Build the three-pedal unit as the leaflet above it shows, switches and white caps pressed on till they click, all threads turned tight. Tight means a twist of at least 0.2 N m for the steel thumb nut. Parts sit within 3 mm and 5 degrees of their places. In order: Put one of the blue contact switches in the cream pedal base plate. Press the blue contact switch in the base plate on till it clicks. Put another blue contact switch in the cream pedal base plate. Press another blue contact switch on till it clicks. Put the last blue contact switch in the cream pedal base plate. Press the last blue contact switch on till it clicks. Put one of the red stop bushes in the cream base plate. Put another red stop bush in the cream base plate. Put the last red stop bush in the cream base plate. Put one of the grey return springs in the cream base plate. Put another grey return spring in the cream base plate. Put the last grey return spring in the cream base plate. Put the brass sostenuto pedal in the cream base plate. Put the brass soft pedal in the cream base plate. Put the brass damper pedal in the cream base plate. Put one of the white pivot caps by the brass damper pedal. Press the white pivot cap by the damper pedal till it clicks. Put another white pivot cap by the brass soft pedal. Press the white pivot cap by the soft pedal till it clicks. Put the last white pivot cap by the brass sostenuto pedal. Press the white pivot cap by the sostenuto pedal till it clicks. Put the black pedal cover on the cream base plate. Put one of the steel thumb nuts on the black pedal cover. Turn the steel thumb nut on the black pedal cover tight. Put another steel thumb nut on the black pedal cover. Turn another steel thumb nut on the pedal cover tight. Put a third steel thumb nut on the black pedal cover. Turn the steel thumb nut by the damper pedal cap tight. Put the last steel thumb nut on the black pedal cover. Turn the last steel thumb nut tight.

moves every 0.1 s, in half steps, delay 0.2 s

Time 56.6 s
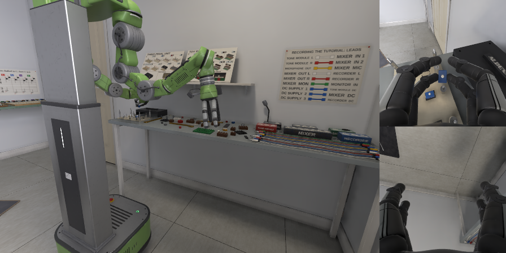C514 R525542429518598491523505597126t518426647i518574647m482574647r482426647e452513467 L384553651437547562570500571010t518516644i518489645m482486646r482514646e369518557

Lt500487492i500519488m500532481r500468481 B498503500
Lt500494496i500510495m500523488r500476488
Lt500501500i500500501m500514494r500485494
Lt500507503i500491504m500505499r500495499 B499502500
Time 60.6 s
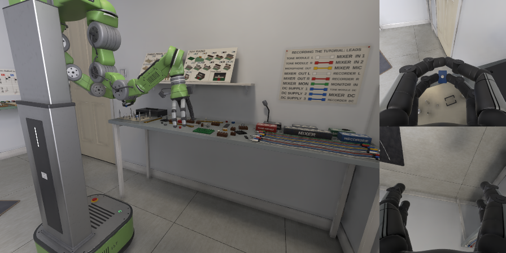C514 R496542429518598491523505597126t518426647i518574647m482574647r482426647e423513467 L355553651437547562570500571000t518508642i518498639m482487645r482513645e340518557

L527510486496528493500t500508503i500490505m500505499r500495499
L533510485497534492500t500509503i500488505m500503499r500497499
L535510484497536492500t500502501i500496502m500509497r500492497
L536512482494536492500t500487495i500517491m500525488r500475488
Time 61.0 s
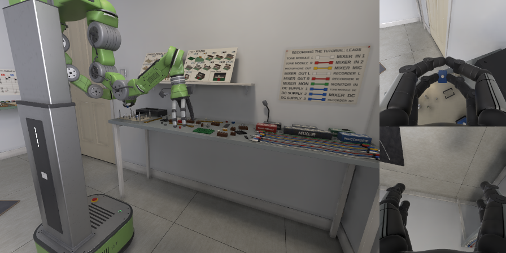C514 R496542429518598490523505597126t518426647i518574647m482574647r482426647e423513467 L359554649447550569579500561000t518511643i518496642m482486646r482514646e337521553

L538512484493538493500t500475487i500533479m500537476r500463476
L538514484494538495500t500478487i500530479m500539474r500461474
L536512485494538495500t500487493i500518489m500532481r500468481
L536512485493538493500t500494497i500509495m500524488r500476488
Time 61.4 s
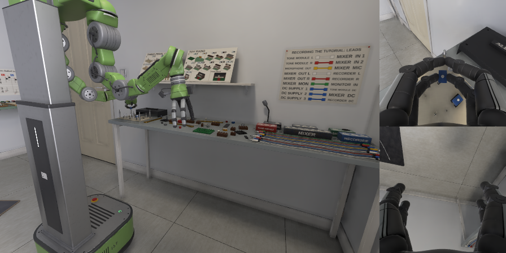C514 R496542429518598491523505597126t518426647i518574647m482574647r482426647e423513467 L368557646470555578593497538000t518509642i518498640m482487646r482513646e330525545

L537512487493536493500t500501500i500500501m500515494r500485494
L539512486493536493500t500507502i500490504m500505498r500495498
L539512486492538496500t500508503i500489505m500503499r500497499
L538512484492538496500t500502502i500496502m500508497r500491497
